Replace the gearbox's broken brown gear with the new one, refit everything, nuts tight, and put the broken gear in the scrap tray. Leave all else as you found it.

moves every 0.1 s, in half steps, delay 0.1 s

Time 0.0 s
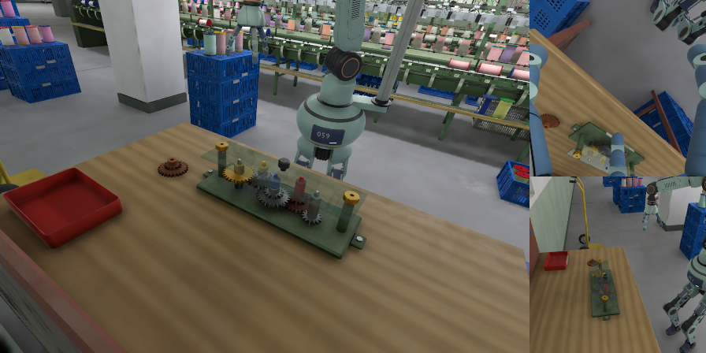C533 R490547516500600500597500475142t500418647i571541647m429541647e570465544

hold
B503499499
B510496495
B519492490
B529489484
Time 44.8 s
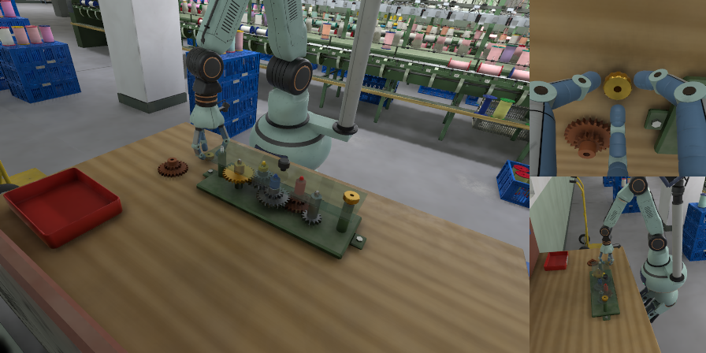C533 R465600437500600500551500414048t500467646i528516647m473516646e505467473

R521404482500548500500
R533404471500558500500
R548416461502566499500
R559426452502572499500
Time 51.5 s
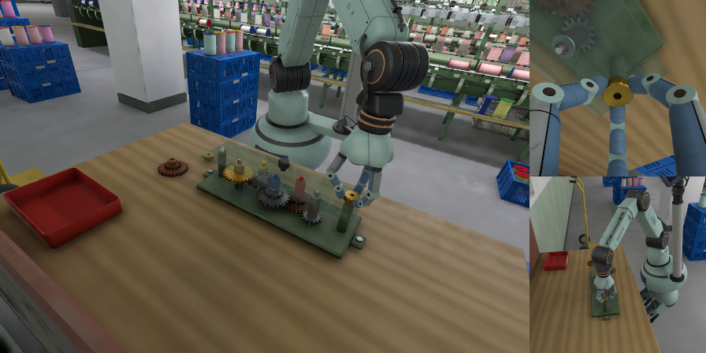C533 R552583365500600500600500499024t500480645i517510646m482510645e528481439

R500498500500388500500
R500498500500390500500
R500498500500398500500
R500498500500436500500
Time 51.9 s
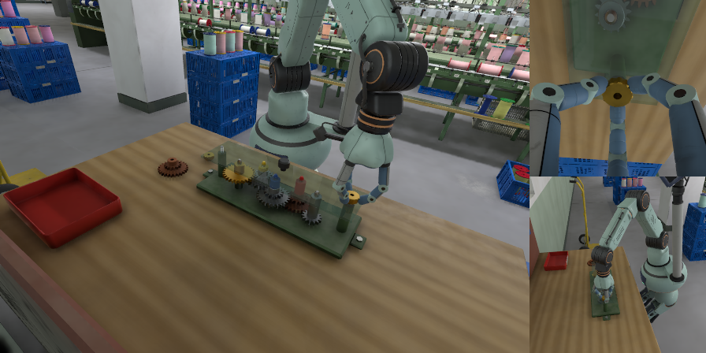C533 R552583365500600500568499574024t500480645i517510646m482510645e528481439

R500498500498478501500
Rt500529483i465475470m538482470
R500498500500500500500t500524487i471478477m533486477
hold
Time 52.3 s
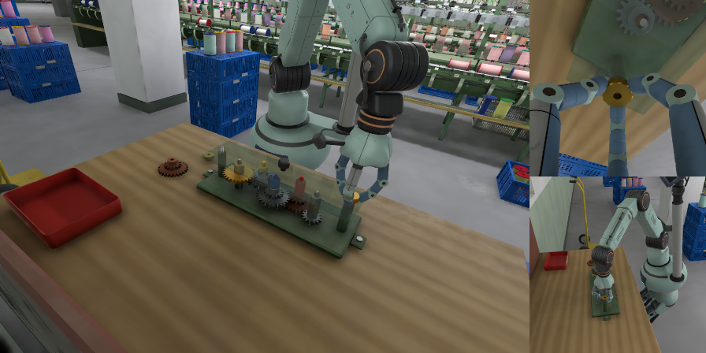C533 R552583365500600500553500585024t500480645i517510646m482510645e528481439

Rt500518491i476483484m526488484
R500498500500502500500t500507497i491494496m509495496
R500498500500504500500t500499500i500501500m499499500
R500500500500506500500t500497500i501502500m497501500
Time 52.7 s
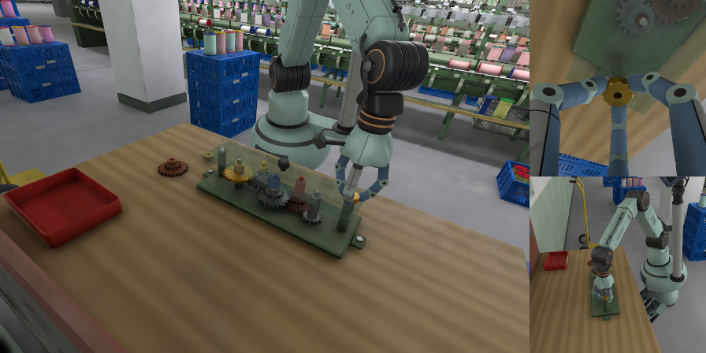C533 R552582365500600500554500584026t500479645i519510647m483511646e528481439

R500500500500516500500t500497500i502502500m497501500
R500500500500552500500i501501499
R500500500498588501500
R500500500498606501500t500501500i501501500m499500500
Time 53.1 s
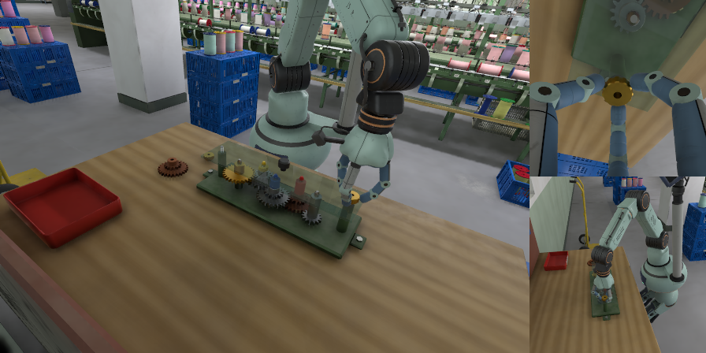C533 R552582365500600500575500566032t500475646i521511646m479513646e528481439

R500500500500606500500t500499500i503502500m498501500
R500500500500608500500
R500500500500610500500t500498501
R500500500499610498500m499500501
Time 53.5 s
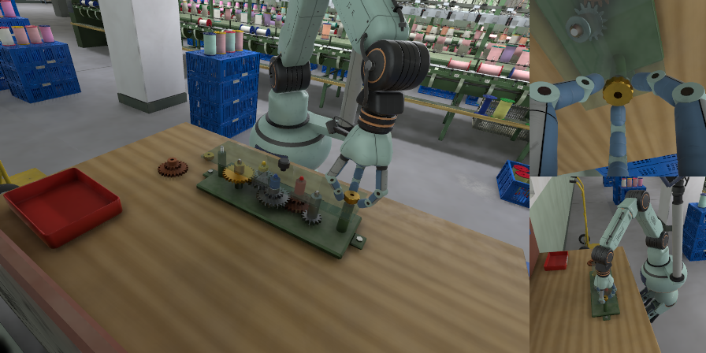C533 R552582365500600500600500491036t500475646i523513646m478513646e529481439

R500500500499608498500t500499501
R500500500500610500500t500499500
R500500500500610500500t500499500
R500500500500608500500
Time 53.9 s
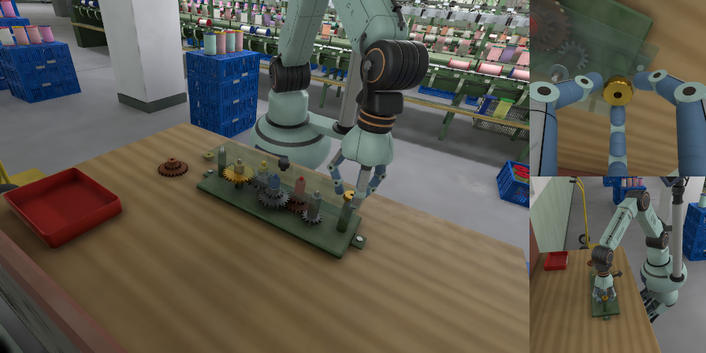C533 R552582365500600500561500421038t500473646i523513646m477513647e528481439

R500500500500610500500
R500500500500610500500
R500500500500610500500
R500500500500610500500
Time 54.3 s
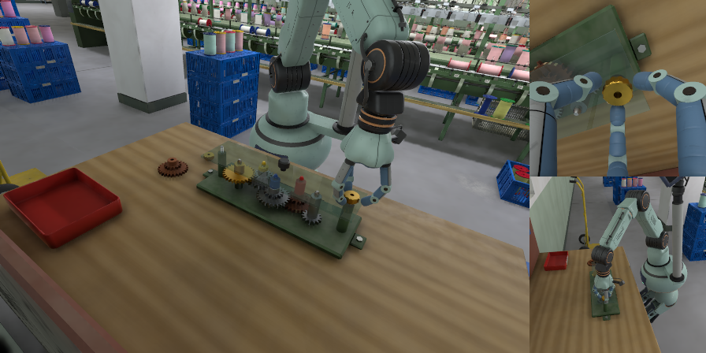C533 R552582365500600500483500401038t500473646i523513646m477513647e529481439

R500500500500608500500
R500500500500608500500
R500500500498610501500
R500500500498608501500
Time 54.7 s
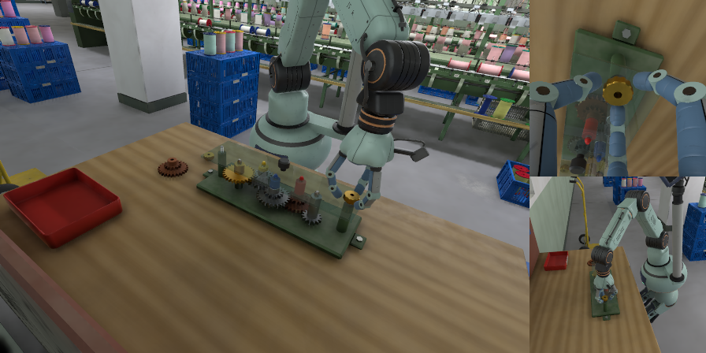C533 R552582365500600501416500446038t500473646i523513646m477513647e529481439

R500500500499608498500
R500500500499608498500
R500500500500610500500
R500500500500608500500
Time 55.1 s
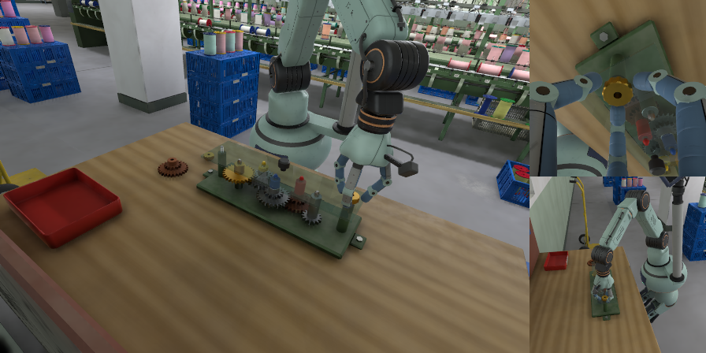C533 R552582365500600500403500524038t500473646i523513646m477513647e528481439

R500500500500602500500
R498500501500562500500
R500500500500520500500
hold
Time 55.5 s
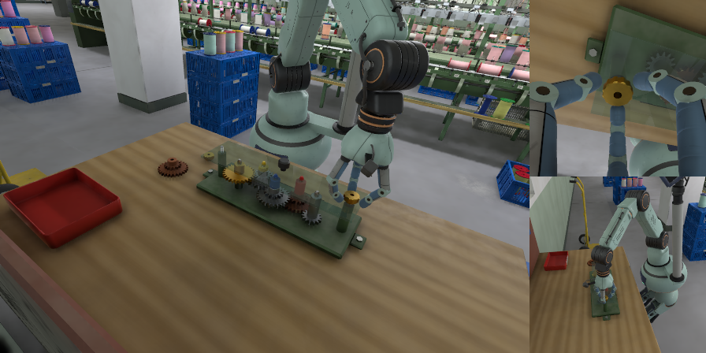C533 R552582365501600500433500574038t500473646i523513646m477513647e528481439

hold
Rt500505500i497498501m505497500
R500500500500498500500
R500500500500496500500i496498500
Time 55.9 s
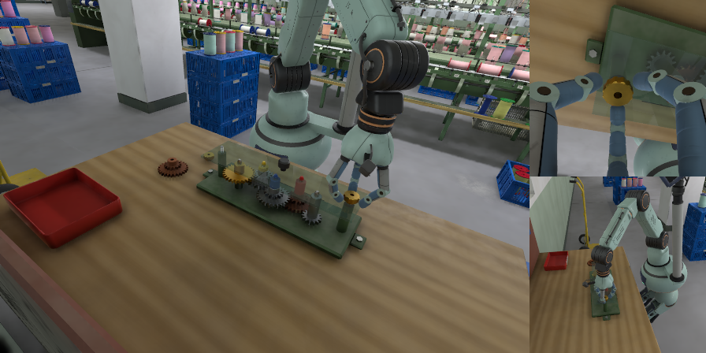C533 R552582365501600500432500574032t500476646i522512647m480512647e528481439

R500500500500494500500t500505500i495497500m505497500
R500500500500488500500t500505500i495497499m501500499
R500500500500476500500t500501500i499499500m503499499
R498500501501442502500t500508496i489494494m513493493
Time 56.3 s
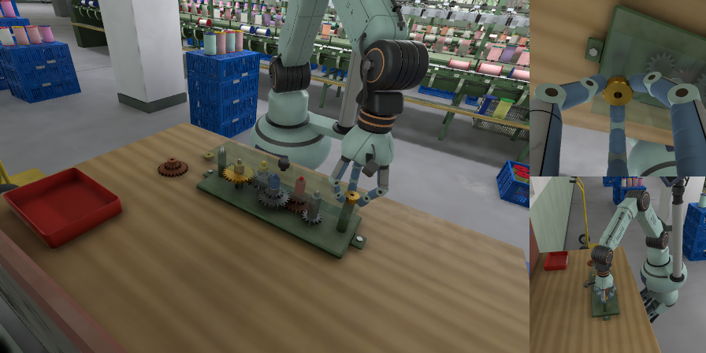C533 R552582365501600500425500566029t500478647i519511647m480511647e528481439

R498500501501408502500t500514493i482489490m521488489
R500500500500392500500t500516492i481489489m521489488
R500500500499390498500t500517491i480488488m522488487
R500500500500390500500t500519490i477487486m525487485
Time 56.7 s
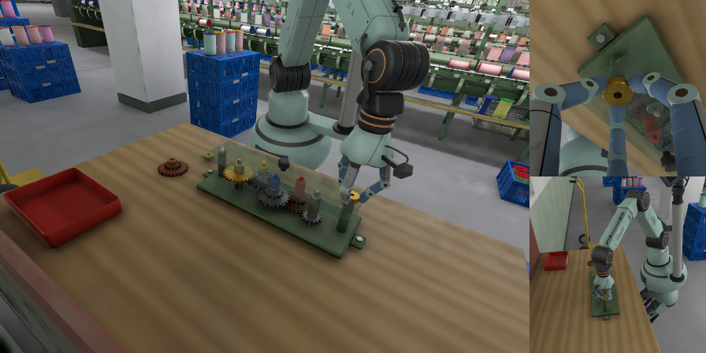C533 R552582365500600500400500497025t500479646i518510646m482510646e528481439

R500498500500390500500t500520489i475485484m527485483
R500498500500390500500t500520490
R500498500500388500500
R500498500500388500500
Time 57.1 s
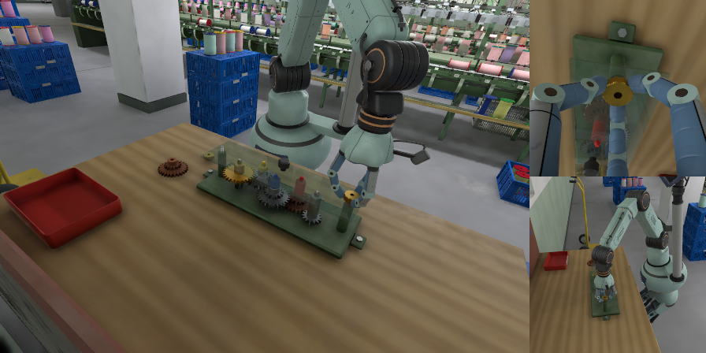C533 R552582365500600500435500424025t500480646i518510646m482510646e528481439

R500498500500388500500
R500498500500390500500
R500498500501388502500
R500498500501388502500
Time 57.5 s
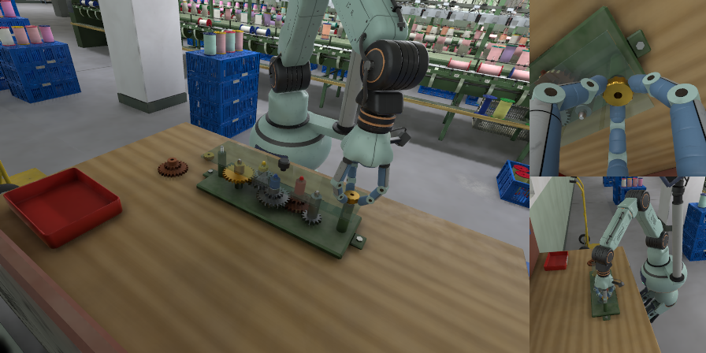C533 R552582365500600500512500401025t500480646i518510646m482510646e528481440

R500498500502388499500
R500498500502390499500
R500498500500390500500
R500498500500388500500
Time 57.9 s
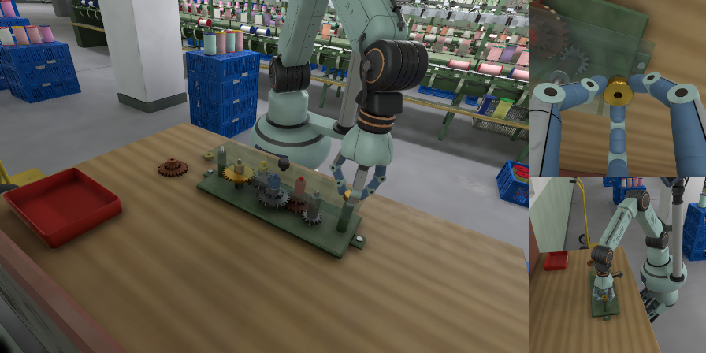C533 R552582365500600500582500442025t500480646i518510646m482510646e528481439

R500498500501388502500
R500498500501390502500
R500498500500388500500
R500498500500388500500
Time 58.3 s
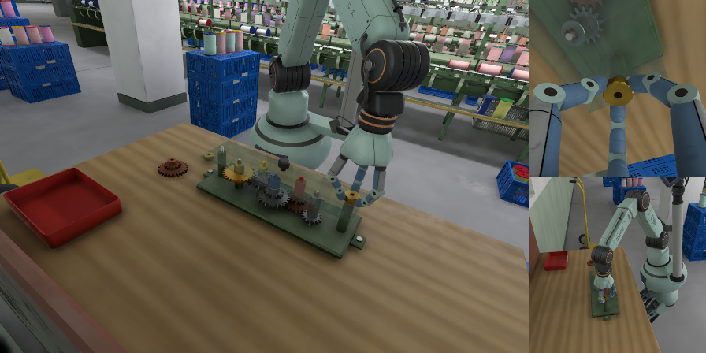C533 R552582365500600500597500523025t500480646i518510646m483510646e528481439

R500498500500390500500
R500498500500388500500
R498498501500398500500
R498498501500436500500
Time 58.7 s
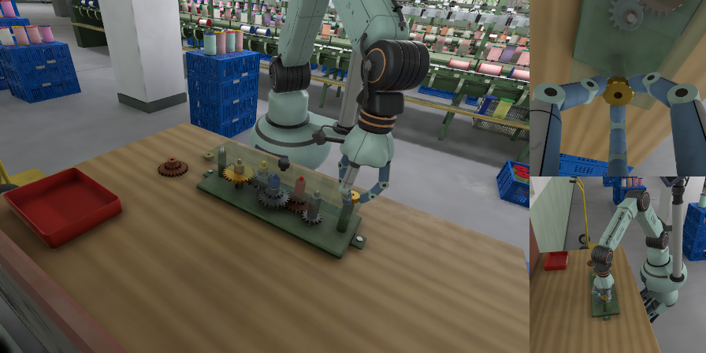C533 R552582365500600500550500587025t500480646i518510646m482510646e528481439

R500498500500478500500
Rt500517491i478487486m523487486
Rt500514494i482489490m519489490
hold
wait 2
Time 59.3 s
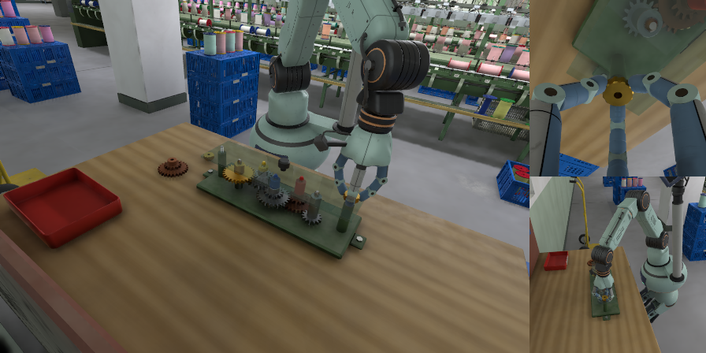C533 R552582365500600500541500591026t500479646i518510646m482510647e528481439

R498498501
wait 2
R500498500500502500500t500507497i491495496m510494496
R500498500500504500500t500501500i499500500m501500500
R500498500500506500500t500498500i502501500m498501500
R498498501500514500500t500496500i503502500m496502500
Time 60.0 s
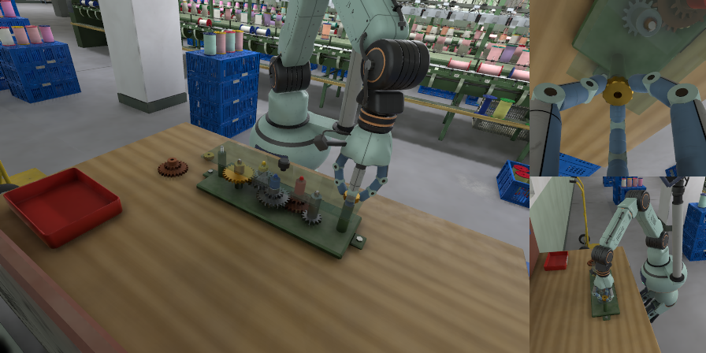C533 R552582365500600500543500590028t500478647i519511647m481511647e528481439

R498500501500550500500t500496499i503502499
R500500500500588500500t500497500
R500500500500606500500i502501500m498501500
R500500500500610500500
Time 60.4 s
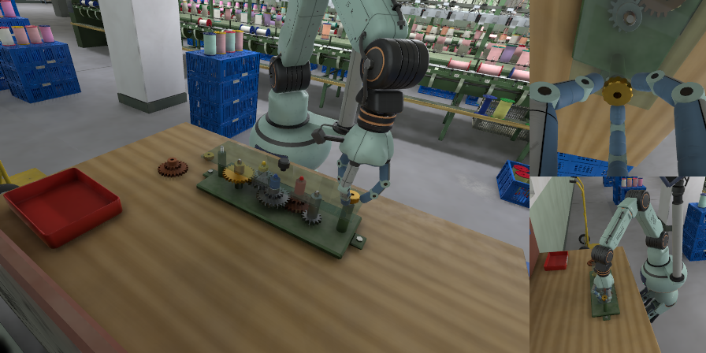C533 R552582365500600500579500561035t500474646i522512646m478512647e528481440

R500500500500610500500t500499500
R500500500500610500500i501501500
R500500500500608500500
R500500500500608500500
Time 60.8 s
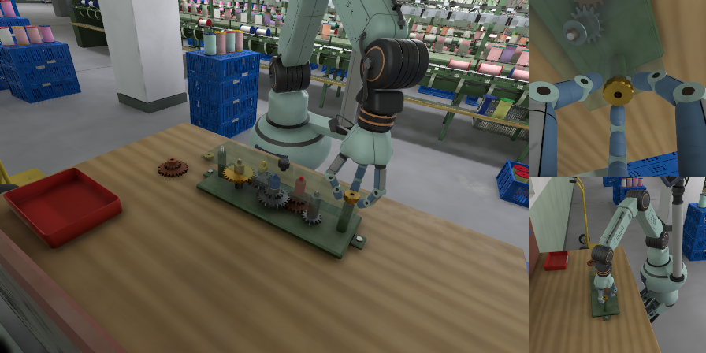C533 R552582365500600500599500484038t500473646i523513646m477513647e528481440

R500500500500610500500
R502500499500610500500
R502500499500608500500
R500500500500608500500
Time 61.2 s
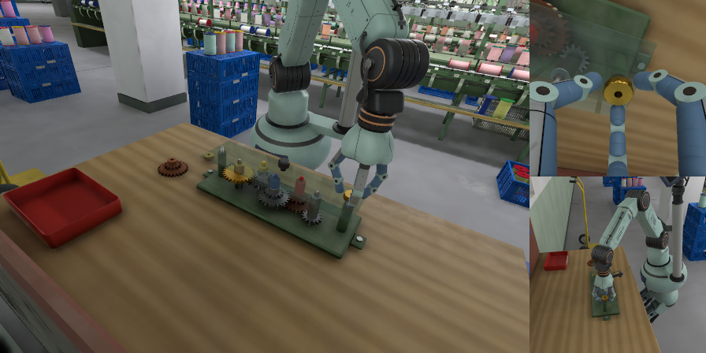C533 R552582365500600500555500416038t500473646i524514646m477513647e528481439

R500500500500610500500
R500500500500608500500
R500500500500610500500
R500500500500608500500
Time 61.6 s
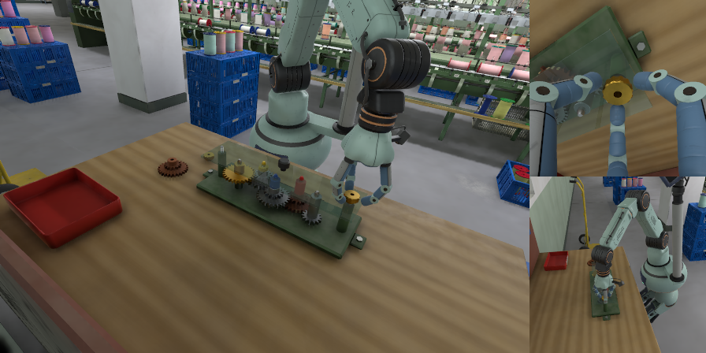C533 R552582365500600500475500403038t500473646i524514646m477513647e528481439

R499500498498608501500
R499500498498610501500
R500500500499608498500
R500500500499610498500
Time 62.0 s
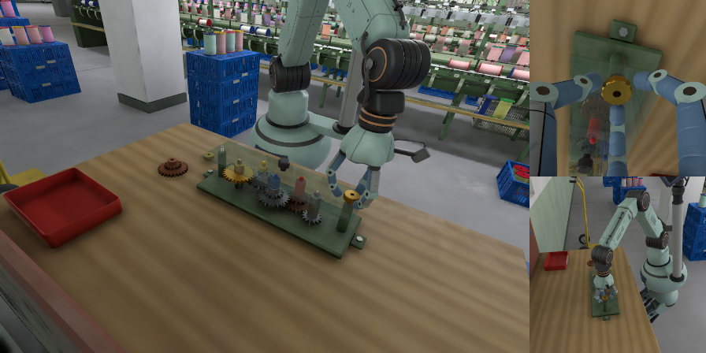C533 R552582365500600500412500452038t500473646i524514646m477513647e528481439

R500500500500610500500
R500500500500608500500
R500500500498608501500
R500500500498602501500
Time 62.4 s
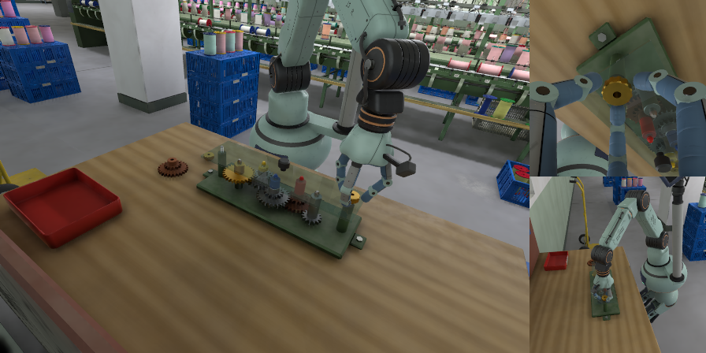C533 R552582365500600500405500532038t500473646i524514646m477513647e528481439

R501500502500562500500
hold
hold
R500500500500500500500
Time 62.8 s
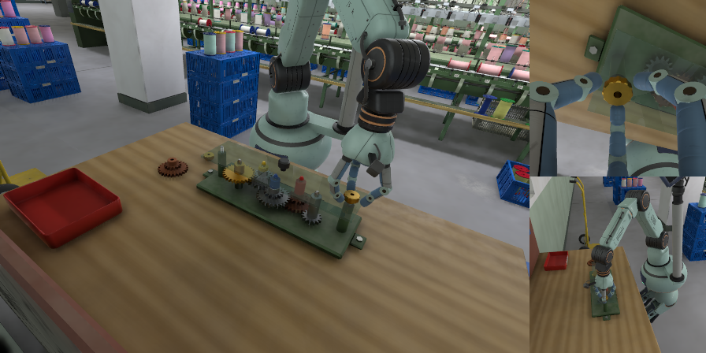C533 R552582365500600500424500565038t500473646i524514646m477513647e528481439

hold
Rt500504500i497498500m505497499
hold
R500500500500498500500t500504500i497498500
R500500500500496500500t500504500i496498500m501500500
R500500500500494500500t500504500
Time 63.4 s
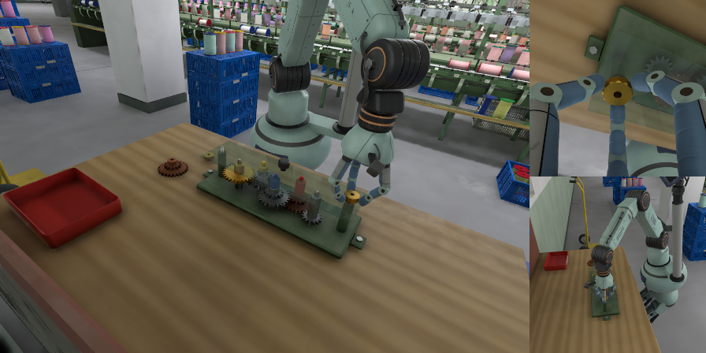C533 R552582365500600500423500564031t500477646i521512646m480511647e528481439

R499500498500488500500t500499500i496498500
R500500500500476500500t500504498i496498498m506497497
R500500500500442500500t500512495i486492493m516491492
R500500500500408500500t500519491i479487487m524486486
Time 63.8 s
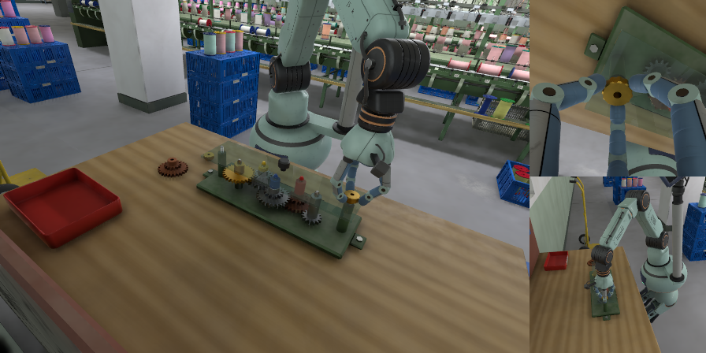C533 R552582365500600500414500551028t500478646i518511646m481511646e528481439

R500500500500394500500t500516493i483488490m520489489
R500498500500392500500t500517491i481487488m522488487
R500498500500390500500t500519490i479485486m524487485
R500498500500390500500t500520490i478485485m525486484
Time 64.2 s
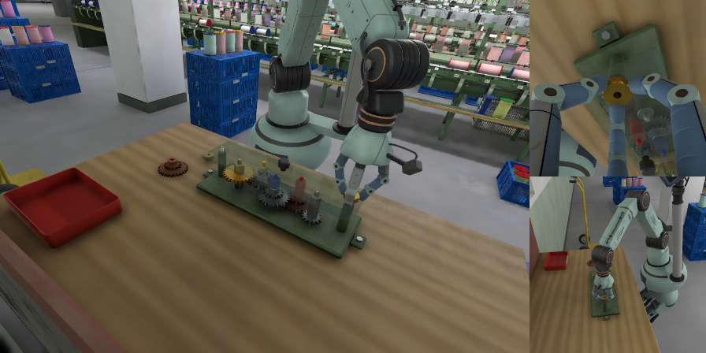C533 R552582365500600500403500475025t500479646i517511645m482510646e528481440

R500498500501388502500
R500498500501388502500
R499498498502388499500
R497498500502388499500
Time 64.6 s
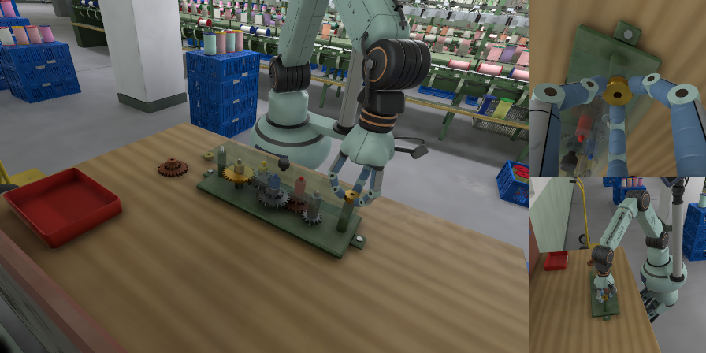C533 R552582365500600500454500411025t500480646i517511645m482510646e528481439

R500498500500388500500
R500498500500388500500
R499498498500388500500
R499498498500390500500
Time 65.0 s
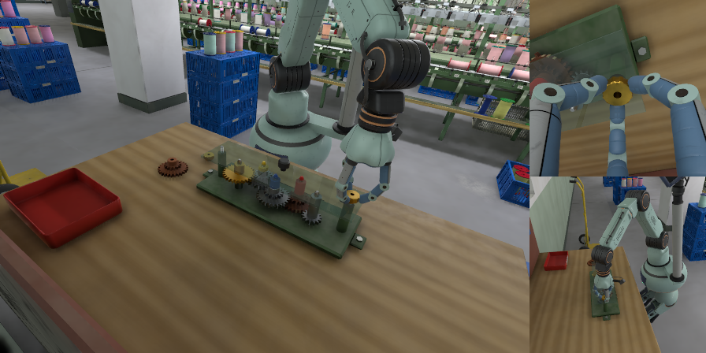C533 R552582365500600500535500406025t500480646i517511645m482510645e528481439

R500498500500388500500
R500498500500390500500
R499498498500388500500i478484485m525487485
R499498498500388500500
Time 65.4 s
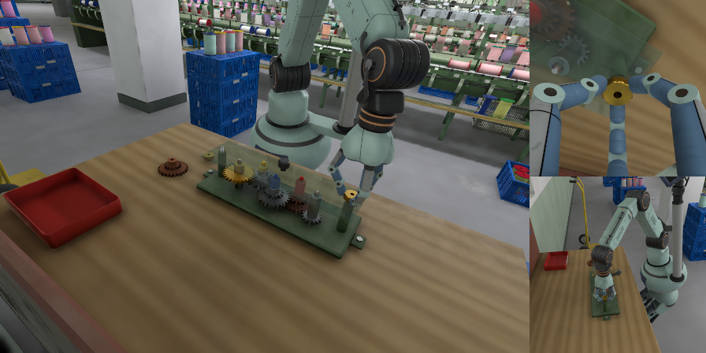C533 R552582365500600500593500463025t500480646i517510645m482510645e528481439

R499498498500388500500
R500498500500388500500
R500498500500388500500
R500498500500392500500
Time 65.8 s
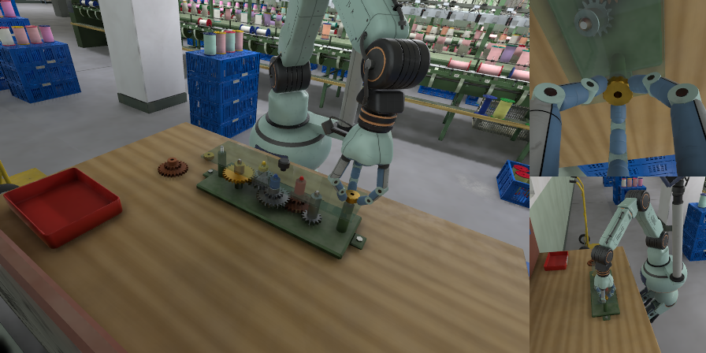C533 R552582365500600500589500545025t500480646i518510645m483511645e528481439

R500498500500390500500
R499498498500390500500
R499498498500388500500m523485485
R500498500500398500500
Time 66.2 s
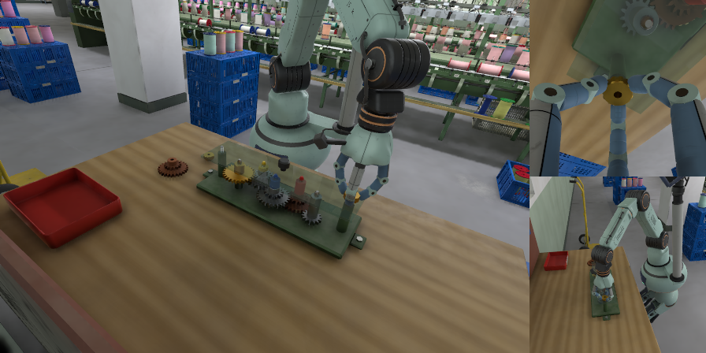C533 R552582365500600500526500596025t500480646i518510645m483511646e528481439

R500498500500438500500
R499498498500476500500
hold
hold
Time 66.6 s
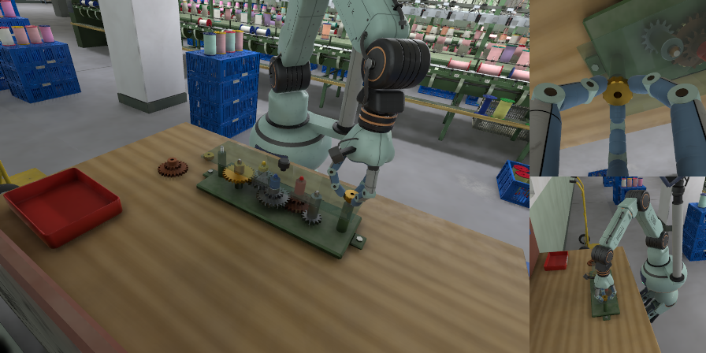C533 R552582365500600500488500599025t500480646i517510645m482510646e528481439

R500498500500502500500t500515493i483488490m519489490
R500498500500506500500t500505498i494496497m507496497
R500498500500508500500t500499500i501500500m499500500
R500498500500516500500t500497500i503501500m497501500
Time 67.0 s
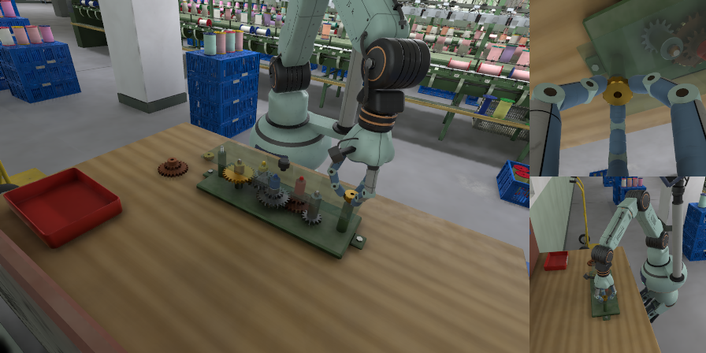C533 R552582365500600500491500600027t500478646i519511646m481511646e528481439

R499500498500550500500t500497500i503502500m497501500
R499500498500588500500
R500500500500604500500
R501500502500610500500t500499500m499500500
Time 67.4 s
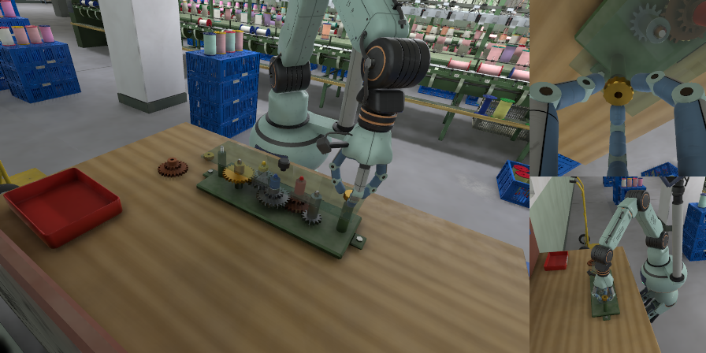C533 R552581365500600500545500589033t500476646i521512646m479512646e528481439

R500500500500610500500t500498500i501501500m499501500
R500500500500608500500m498501500
R500502500500608500500i502501500
R500500500500608500500t500499500m499501500
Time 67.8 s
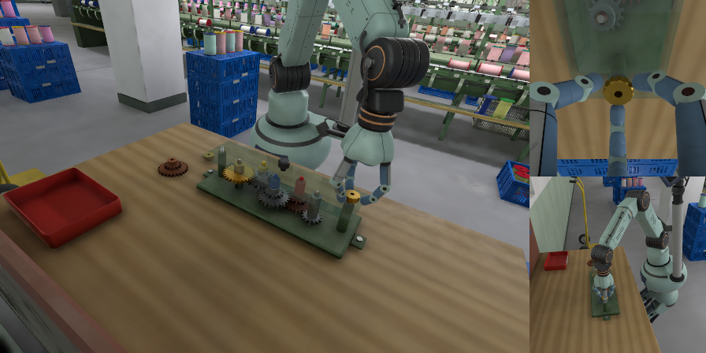C533 R552581365500600500596500527036t500474646i522513646m477513646e528481440

R500500500500610500500i501500501
R500500500500610500500
R500500500500608500500
R500500500500610500500
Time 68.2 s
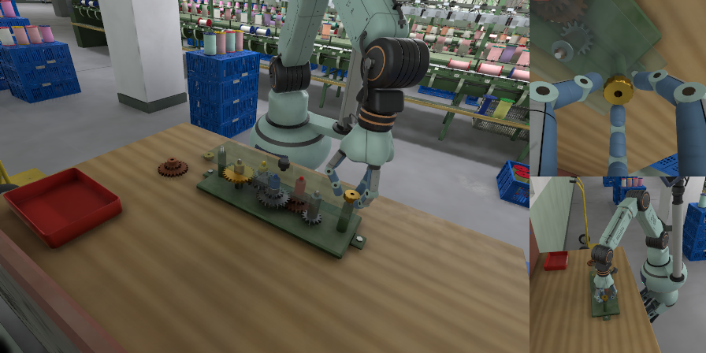C533 R552581365500600500585500448038t500473646i524514647m477513646e528481440

R500500500500610500500
R500500500500610500500
R500500500500608500500
R500500500500608500500
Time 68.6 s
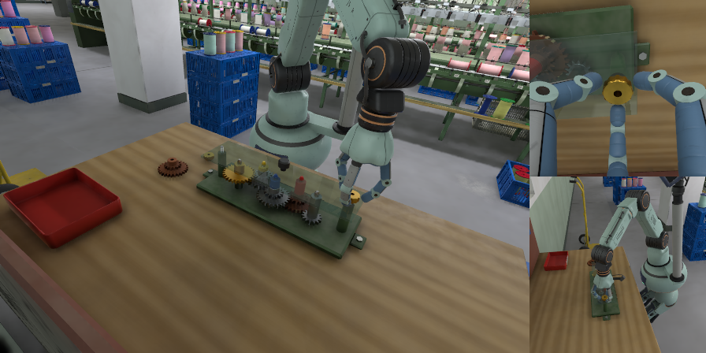C533 R552581365500600500519500402038t500473646i523513647m477513646e528481440

R500500500500606500500
R500500500500610500500
R500500500500610500500
R500500500500608500500
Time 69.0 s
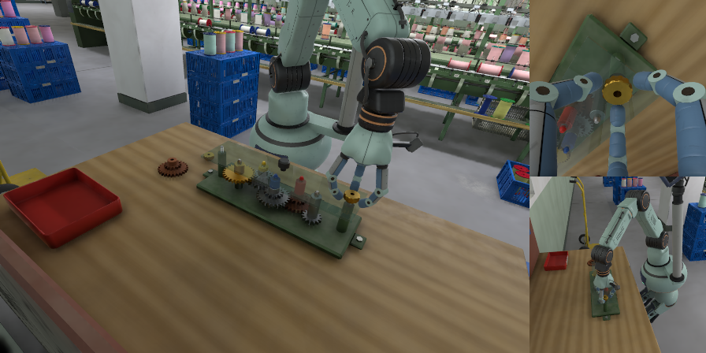C533 R552581365500600500441500419038t500473646i523513647m477513646e528481439

R500500500498608501500
R500500500498608501500
R500500500499608498500
R500500500499602498500
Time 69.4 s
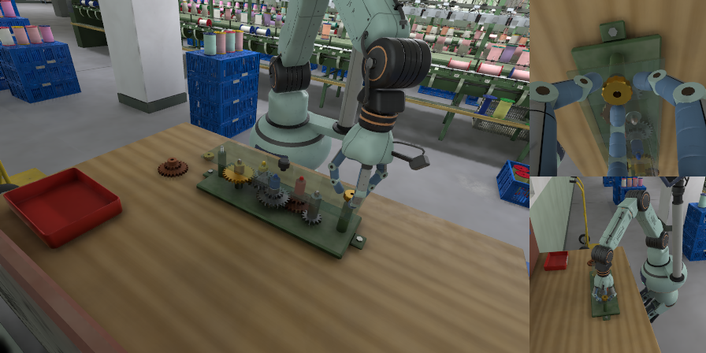C533 R552582365500600500401500488038t500473646i523513647m477513646e528481439

R500500500500562500500
R500500500500524500500
hold
hold
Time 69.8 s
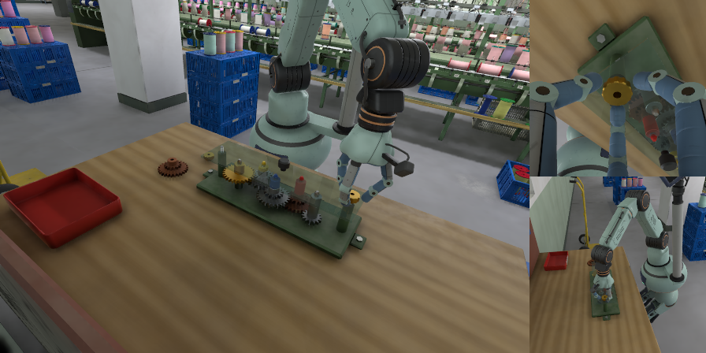C533 R552582365500600500401500516038t500473646i523513647m477513646e528481440

hold
hold
hold
R500502500
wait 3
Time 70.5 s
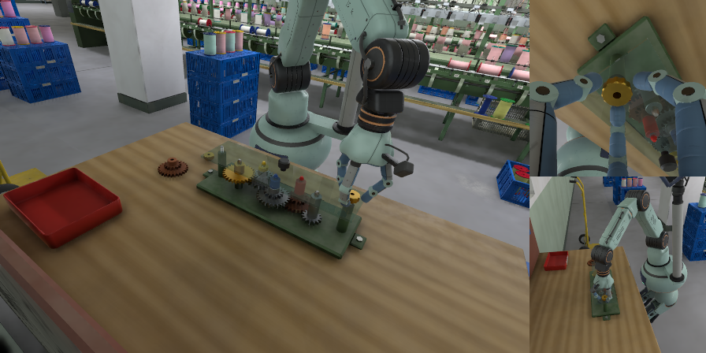C533 R552582365500600500401500516038t500473646i523513647m477513646e528481439

R500500500500498500500t500504501i495497500m504498501
hold
R500500500500496500500t500504500i495497500m504498500
R501500502500494500500t500506500i495497500m505497500
R500500500500490500500t500501499i499499499m502499499
